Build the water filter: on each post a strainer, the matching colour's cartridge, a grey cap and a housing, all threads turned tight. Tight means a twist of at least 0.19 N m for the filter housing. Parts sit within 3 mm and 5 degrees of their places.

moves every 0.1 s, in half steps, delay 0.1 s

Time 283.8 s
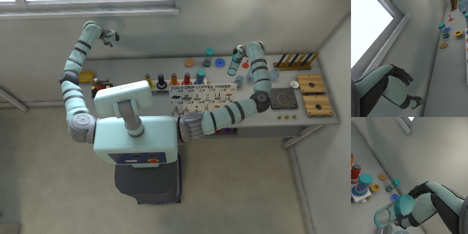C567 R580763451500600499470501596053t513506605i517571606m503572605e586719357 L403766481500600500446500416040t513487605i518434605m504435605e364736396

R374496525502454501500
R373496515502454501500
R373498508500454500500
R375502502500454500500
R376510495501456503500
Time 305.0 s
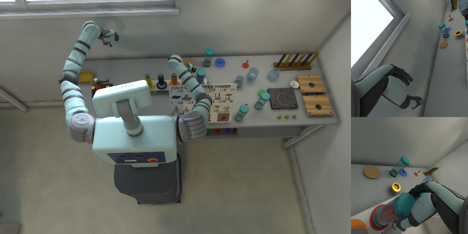C567 R515811458499600500587501549065t514500605i518578606m504579605e537775384 L402766482500600500446500416040t513487605i518434605m504435605e364736396

R502498494499400502500e593458475
R501496496499400502500
R502496497499400502500
R501498498499402502500
R501496498501402503500
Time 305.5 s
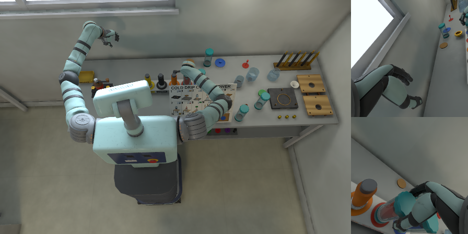C567 R515811457500600497522503597066t513500605i518578606m504579605e560765377 L403766481500600500446500416040t513487605i518434605m504435605e364736395

R501494498501402503500
R501494498501402503500
R501494498501402503500
R503496499499402502500
R500494500501402503500i501499499
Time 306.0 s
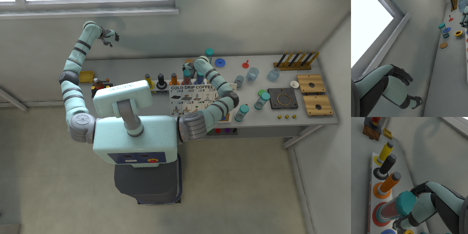C567 R516811457503600498427504569067t513500605i517580606m504579605e565757378 L403766482500600500446500416040t513487605i518434605m504435605e364736396

R498494499502402504500i501498500
R499494497502410504500t499504500i500501500
R499496497501426503500t500509499
R499496497499450502500t500503500i500495500m500498500
R498496496500478500500t500506500i500490500m500495500
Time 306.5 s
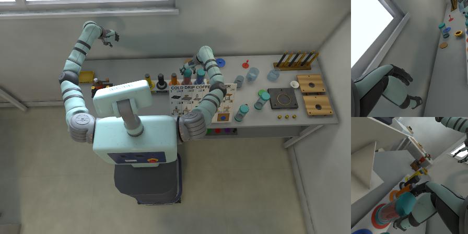C567 R516811457500600500401500490064t513504605i518580605m504579605e549755391 L403766482500600500446500416040t513487605i518434605m504435605e364736395

Rt500501500i500498500m500498500
Rt500504500m500495500
Rt500501500i500497500m500499500
Rt500507500i500492500m500497500
R502496497500504500500t500512499i500489500m500495500
